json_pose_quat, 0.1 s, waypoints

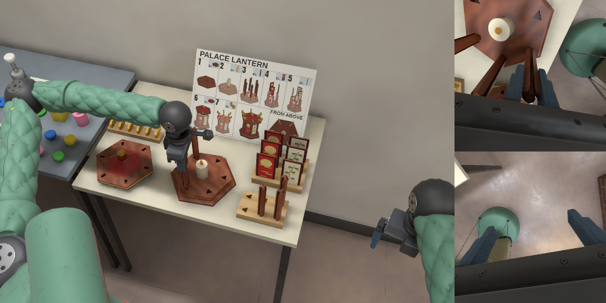R 510 -537 340, 0 0 -100, 0 -100 0, 110. L 592 107 161, 0 0 -100, -95 -31 0, 20. Base. Camera -48 -439 1236, 54 33 -78, 50 -87 -2
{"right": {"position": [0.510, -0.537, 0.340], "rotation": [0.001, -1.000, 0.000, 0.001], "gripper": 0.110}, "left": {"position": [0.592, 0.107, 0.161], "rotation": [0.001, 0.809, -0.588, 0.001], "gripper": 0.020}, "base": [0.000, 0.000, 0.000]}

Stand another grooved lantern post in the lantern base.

{"right": {"rotation": [0.000, -1.000, 0.000, 0.000]}, "left": {"position": [0.593, 0.107, 0.157], "rotation": [0.000, 0.805, -0.593, -0.001], "gripper": 0.000}, "base": [0.000, 0.000, 0.001]}
